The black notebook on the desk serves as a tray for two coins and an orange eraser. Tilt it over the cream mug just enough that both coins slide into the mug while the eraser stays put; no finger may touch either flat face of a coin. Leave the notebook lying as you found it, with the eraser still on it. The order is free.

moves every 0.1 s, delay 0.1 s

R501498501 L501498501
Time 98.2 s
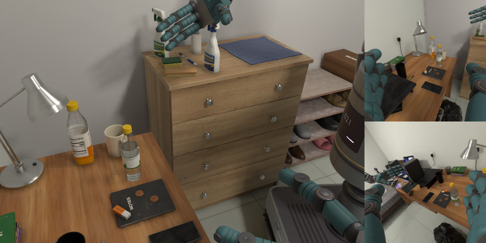C534 R509574502464515408416537539202t500381732i537616735m500616735r463616735e615477580 L536606338423507563564506577202t500620732i537383734m500383734r463383734e648505322

L501499501
Re500504499 L501502501e498507500
Re503506498 L501507501e499511500
R502498501e505508498 L501511501e499515500
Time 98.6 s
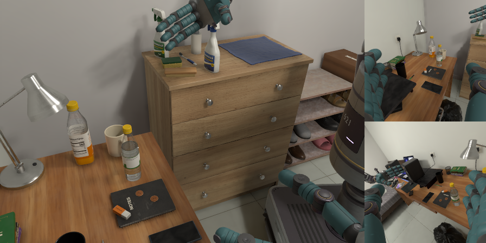C534 R509574502464515408416537539202t500381732i537616735m500616735r463616735e615477580 L536608338423507563564506577202t500620732i537383734m500383734r463383734e648505322

Re506509497 L501513501e499518500
Re506511497 L501515501e499520500
Re506512497 L501517502e499521500
Re506512498 L501516502e498520500
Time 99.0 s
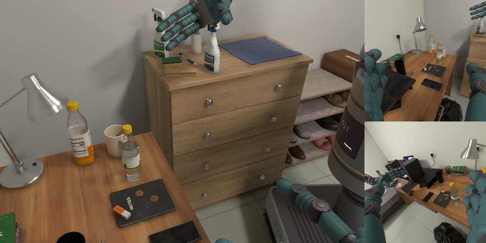C534 R510574502464515408416537540202t500381732i537616735m500616735r463616735e619480578 L536615338423507563564506577202t500620732i537383734m500383734r463383734e648512322

Re505512498 L501514501e498518500
Re503511498 L501511501e499516500
R501499501e501509499 L501508501e499512500
Re499507500 L501504501e499508500
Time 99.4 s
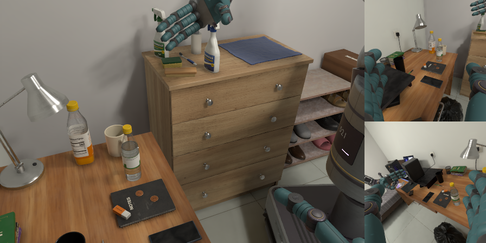C534 R509574502464515408416537539202t500381732i537616735m500616735r463616735e623484577 L536621338423507563564506577202t500620732i537383734m500383734r463383734e648519322

hold
hold
hold
L501499501
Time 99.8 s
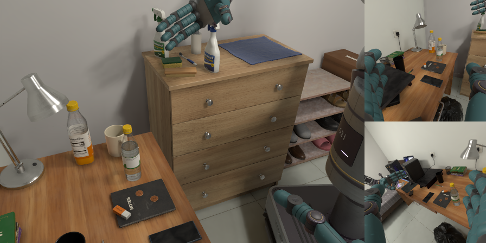C534 R509574502464515408416537539202t500381732i537616735m500616735r463616735e623485577 L536622338423507563564506577202t500620732i537383734m500383734r463383734e648521322

hold
Lm500500499
Lm500515505
Lm500515505
Lm500515504
Lm500509502
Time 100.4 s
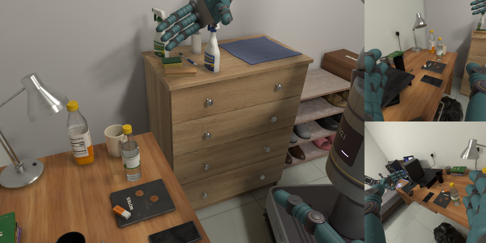C534 R509574502464515408416537539202t500381732i537616735m500616735r463616735e623485577 L536622338423507563564506577198t500620732i537383734m500394738r463383734e648521322

Lm500507501
Lm500506500
Lm500505500
Lm500505500
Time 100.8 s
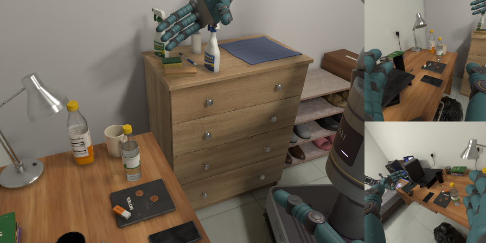C534 R509574502464515408416537539202t500381732i537616735m500616735r463616735e623485577 L536622338423507563564506577186t500619732i537383734m500406740r463383734e648521322

Lm500506500
Lm500506500
Lm500505500
Lm500505500
Lm500505500
Lm500505499
L502497502m500504499
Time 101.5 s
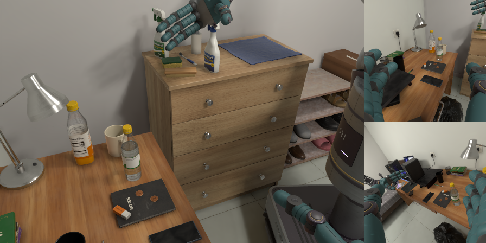C534 R509574502464515408416537539202t500381732i537616735m500616735r463616735e623485577 L536622338423507563564506577175t500619732i537383734m500416739r463383734e648521322

L502496502m500504499
Lm500505499
Lm500505499
L501498501m500505499
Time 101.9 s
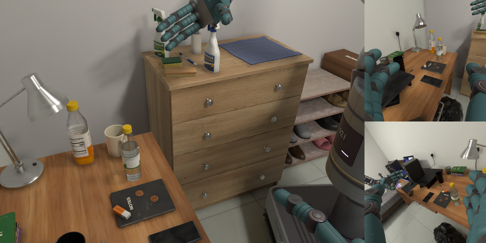C534 R509574502464515408416537539202t500381732i537616735m500616735r463616735e623485577 L537622339423507563564506577169t500619732i537383734m500422738r463383734e648520322

Lm500505499
Lm500505499e503503497
Lm500505499e511506493
Lm500505499e518508490
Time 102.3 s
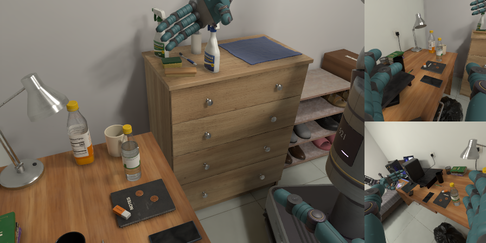C534 R509574502464515408416537539202t500381732i537616735m500616735r463616735e623485577 L536622339423507563564506577162t500619732i537383734m500429737r463383734e649520322

Lm500504498e521509489
Lm500504498e521509489
Le521511489
Le521512489
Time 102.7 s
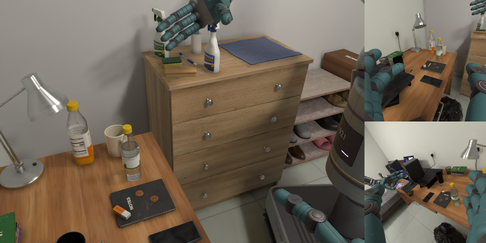C534 R509574502464515408416537539202t500381732i537616735m500616735r463616735e623485577 L536622339423507564564506577157t500619732i537383734m500434735r463383734e657524318

Le521512490
Le520513490
Le521515490
Le521515491
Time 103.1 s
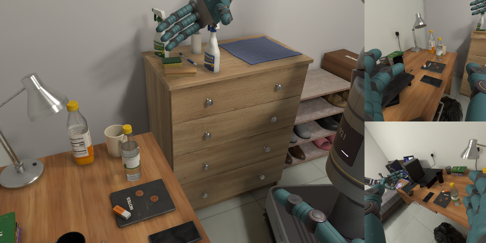C534 R509574502464515408416537539202t500381732i537616735m500616735r463616735e623485577 L536622339423507564564506577156t500619732i537383734m500435734r463383734e667528313

L502499500e521517491
Le520519491
Le520519492
Le520521492
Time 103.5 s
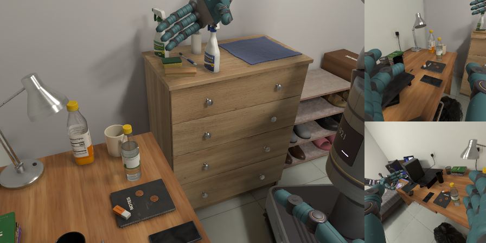C534 R509574502464515408416537539202t500381732i537616735m500616735r463616735e623485577 L537622339423507564564506576156t500619732i537383734m500435734r463383734e676534310

Le520520493
Le519522493
Le519522494
Le517524494
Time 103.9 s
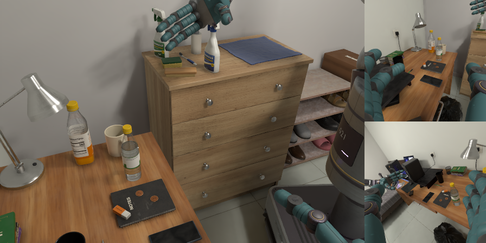C534 R509574502464515408416537539202t500381732i537616735m500616735r463616735e623485577 L536622339423507564564506576156t500619732i537383734m500435734r463383734e685542307

Le518524495
Le517524496
Le516524497
Le516526497
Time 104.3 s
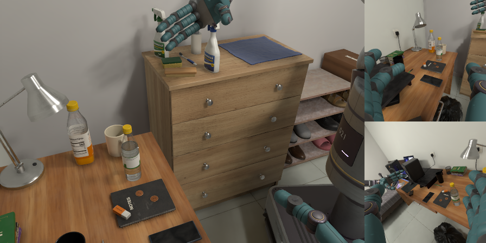C534 R509574502464515408416537539202t500381732i537616735m500616735r463616735e623485577 L537622339423507564564506576156t500619732i537383734m500435734r463383734e692551305

Le514528497
Le513527498
Le513528499
Le513527500
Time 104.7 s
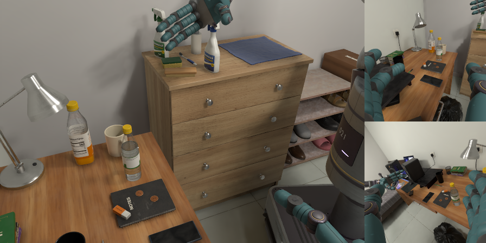C534 R509574502464515408416537539202t500381732i537616735m500616735r463616735e623485577 L536622339423507564564507576156t500619732i537383734m500435734r463383734e699561304

Le510527500
L502498501e509526500
Re497500500 Le509527501
Le509529502
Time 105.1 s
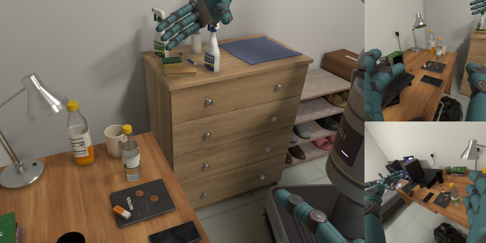C534 R509574502464515408416537539202t500381732i537616735m500616735r463616735e623485577 L537622339423507564564507576156t500619732i537383734m500435734r463383734e704572304

Le508529503
L501498501e507526503
Le505526503
Le505529504
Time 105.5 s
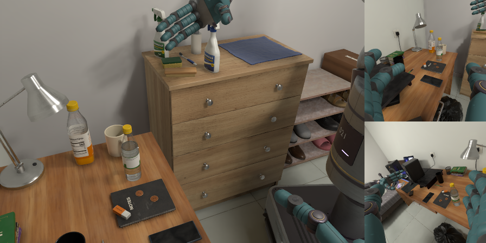C534 R509574502464515408416537539202t500381732i537616735m500616735r463616735e623485577 L537622339423507564564507576156t500619732i537383734m500435734r463383734e708583306

L501497501e504529505
Le502528505
Le503528506
Le501528506
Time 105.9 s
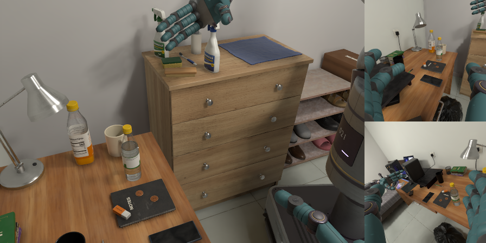C534 R509574502464515408416537539202t500381732i537616735m500616735r463616735e623485577 L537622339423507564564507576156t500619732i537383734m500435734r463383734e710594307

Le501528507
Le500530508
Le499529508
L500499502501499500500e499526508
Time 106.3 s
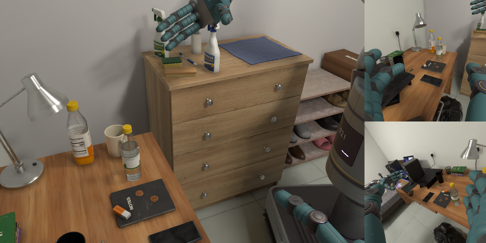C534 R509574502464515408416537539202t500381732i537616735m500616735r463616735e623485577 L537622338423507564564507577156t500619732i537383734m500435734r463383734e711605310

L497499506503497499500e501517506
L493500512505495498500e503507503
L488503519507492496500e504503502
L483504525509490494500e502501501
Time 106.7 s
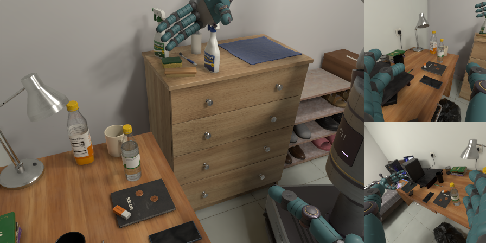C534 R509574502464515408416537539202t500381732i537616735m500616735r463616735e623485577 L534623342420506560560501580156t500619732i537383734m500435734r463383734e712612313

L478505528511488493500e499500500
L475505529512487493500
L474505528512487493500
L473505527511488492500
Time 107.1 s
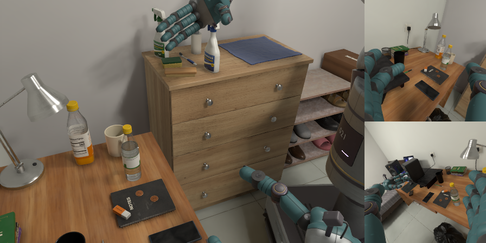C534 R509574502464515408416537539202t500381732i537616735m500616735r463616735e623485577 L523625352411506546544481587156t500619732i537383734m500435734r463383734e712612313

L471504526511488492500
L469504527511488492500
L468505526511487492500
L467505524511487492500
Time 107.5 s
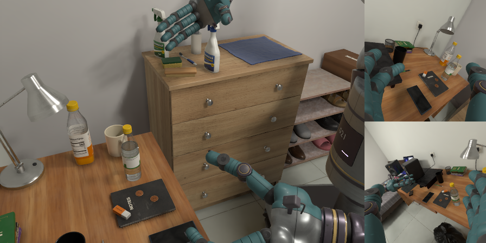C534 R509574502464515408416537539202t500381732i537616735m500616735r463616735e623485577 L510628363405509531525461589156t500619732i537383735m500435734r463383734e701606309

L466505523511487492500
L465505523512488492500
L464505522511488492500
L463505521511488492500
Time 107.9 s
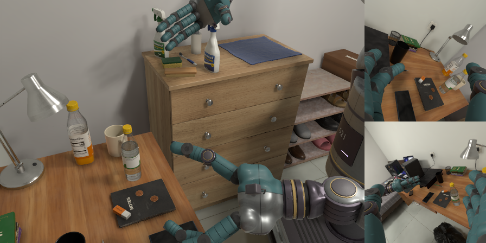C534 R509574502463515408416537540202t500381732i537616735m500616735r463616735e623485577 L494631371402516515504443582156t500619732i537383735m500435734r463383734e680603307

L462505520511487492500
L462505519511487492500
L462505518511487492500
L462505517512487492500
